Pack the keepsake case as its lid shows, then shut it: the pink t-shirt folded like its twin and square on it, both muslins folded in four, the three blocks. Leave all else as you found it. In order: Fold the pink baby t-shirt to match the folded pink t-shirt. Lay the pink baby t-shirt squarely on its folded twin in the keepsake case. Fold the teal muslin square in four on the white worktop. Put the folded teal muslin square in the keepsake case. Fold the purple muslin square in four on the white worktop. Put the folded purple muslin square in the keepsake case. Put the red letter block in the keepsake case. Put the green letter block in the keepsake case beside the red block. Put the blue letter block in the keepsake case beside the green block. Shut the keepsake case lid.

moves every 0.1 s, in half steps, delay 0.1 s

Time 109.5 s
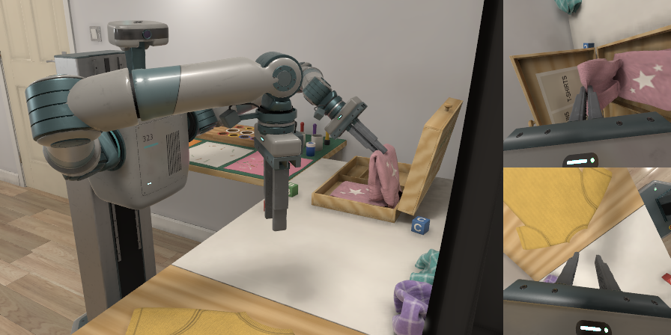C520 R510592432500600500477500597040e426536418 L593599552568561459448579532005e544558664

L462512521
L464514521
L464516521
L464520521
L466522519
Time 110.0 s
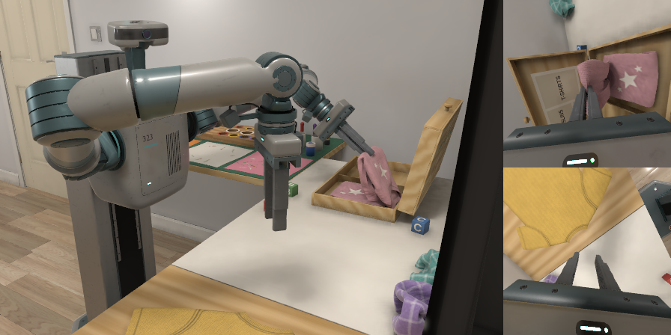C520 R510592432500600500477500597040e426536418 L585602556567561459448579532005e542561669

L468522519
L478516513
hold
hold
hold
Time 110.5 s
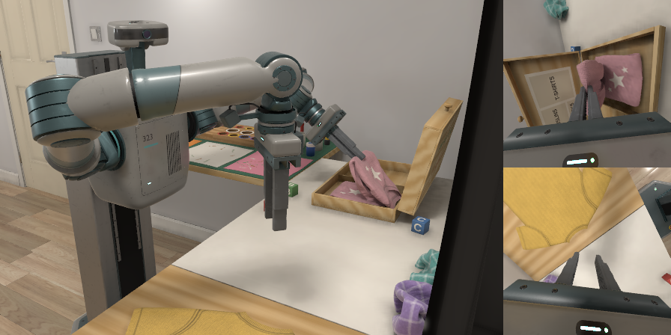C520 R510592432500600500477500597040e426536418 L581606559567561459448579532005e541564671

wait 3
L489506504502500504500
L481514508504500508500
L476522512507500510500
L478524513509500512500e501492496
L478526513508500513500
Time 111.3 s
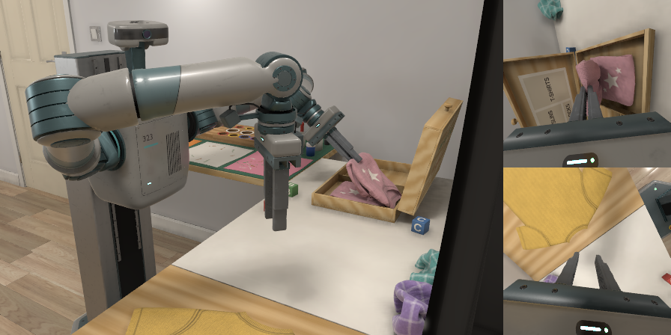C520 R510592432500600500477500597040e426536418 L578610561564566461443575535005e541563672

L479524512508500513500
L480524510508500513500
L480526510508500513500
L483528510507500510500
L484528508506500509500
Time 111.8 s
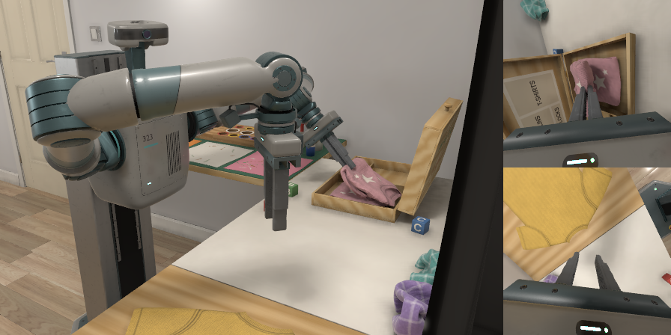C520 R510592432500600500477500597040e426536418 L575615563557574465437567539005e541563671

L484528508504500508500
L484526508504500508500
L487528508504500508500
L487528508505500506500
L488530506505500506500
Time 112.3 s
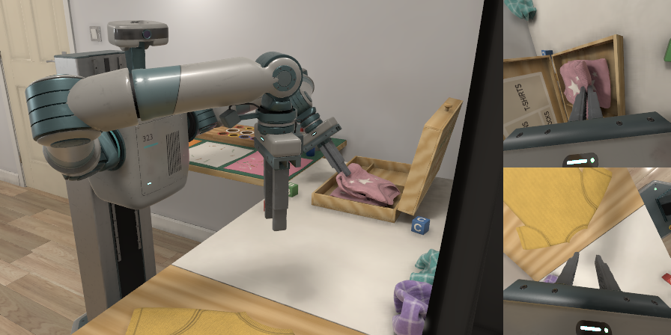C520 R510592432500600500477500597040e426536418 L572622565553578467433562541005e541565671

L489526504505500506500
L493518502
L496508502
hold
hold
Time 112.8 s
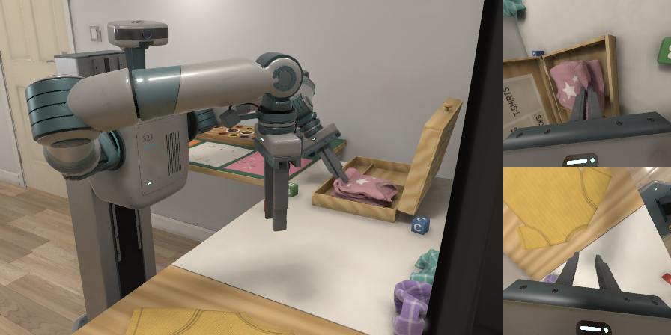C520 R510592432500600500477500597040e426536418 L571626565550581469431559542005e542565671

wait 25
L493500502502500504500e501490496
L486500505504500508500
L482500507506500509500
L482500507506500509500
hold
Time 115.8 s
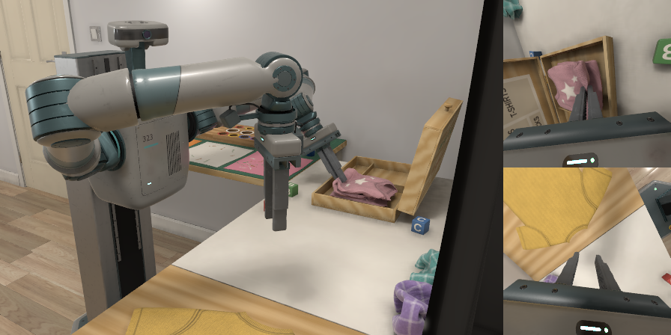C520 R510592432500600500477500597040e426536418 L569626566547583471429556544005e542564670

hold
hold
L497498500
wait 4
L497498500
hold
L497498500502500501500
L497498500502500504500
L497498500504500505518
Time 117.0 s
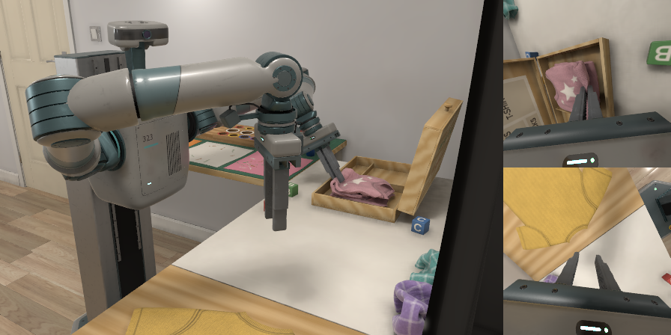C520 R510592432500600500477500597040e426536418 L568626566545585472428553544005e542563670

L497498500504500505500
L496496502505500506523
L494496501504500508500
L493496502504498508500
L491494506506500509500
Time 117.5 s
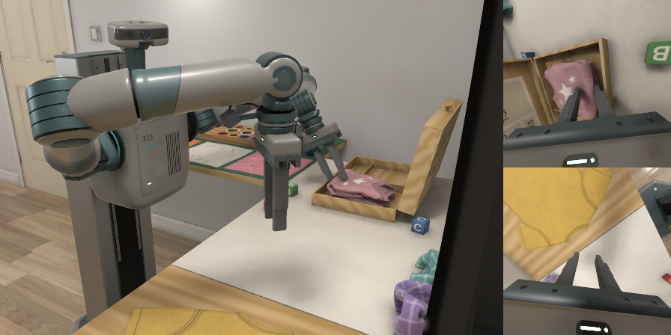C520 R510592432500600500477500597040e426536418 L567626567541588475425548546034e542562668

L487492508507500510500
L486488509508500513500
L487486508509500514500
L492480504511500516500
L494472501511500516500
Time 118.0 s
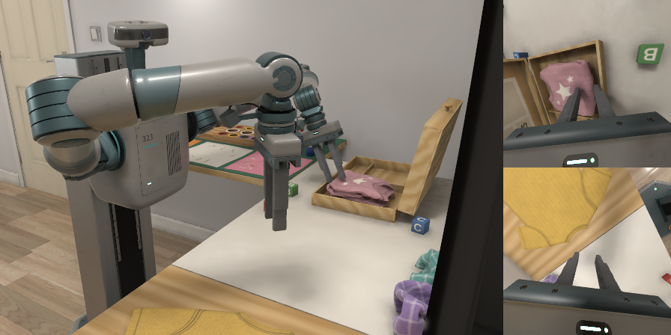C520 R510592432500600500477500597040e426536418 L565625568533592480421538548034e543559666

L496462499510500517500
L497454500510500517500e506466472
L500446500510500517500e504460471
L500446500509500514500e504464471
L498462499
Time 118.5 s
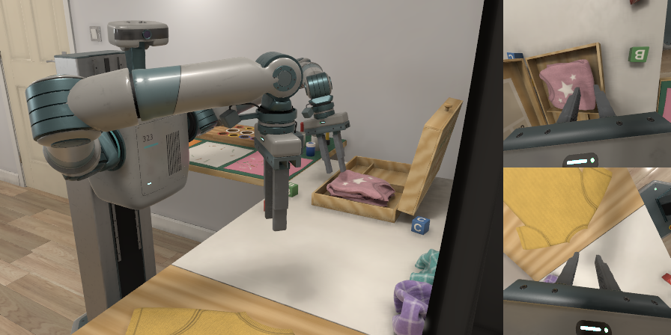C520 R510592432500600500477500597040e426536418 L565616568521597487417524551034e544552661

hold
hold
hold
L520498490502500504506
L542500477506500509511
